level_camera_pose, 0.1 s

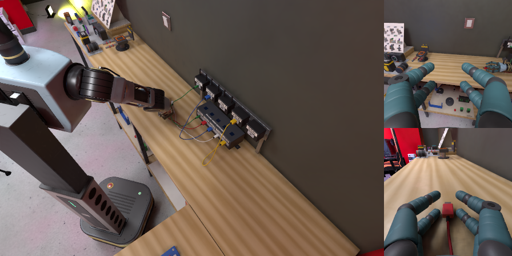R -242 976 1037, -42 21 88, 90 0 43, 24, tips 19 -20 131, 19 20 131, -19 22 132, -19 -22 132. L -799 684 1011, 72 21 67, 68 0 -73, 44, tips 19 30 131, 19 -30 131, -19 -30 131, -19 30 131. Base. Camera 1852, 0 79 62, 100 0 0
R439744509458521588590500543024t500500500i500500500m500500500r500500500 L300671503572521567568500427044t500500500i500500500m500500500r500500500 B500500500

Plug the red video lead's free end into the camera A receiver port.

R439744510458521588590500543000t500530482i500457470m500455468r500546468
